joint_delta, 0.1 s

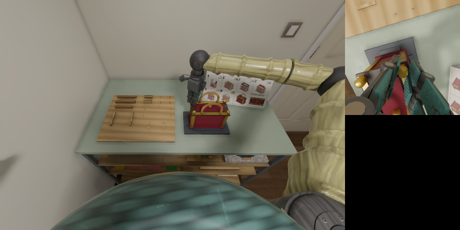R joints 90 55 87 116 89 87 -166, 660 -223 170, 0 1 -100, 74 -68 -1, 18. Torso joints 703. Base. Head -10 51. Camera 126 -14 725, 62 -11 -78, -17 -99 0

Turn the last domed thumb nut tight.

R503499497499500500586482 B500500500
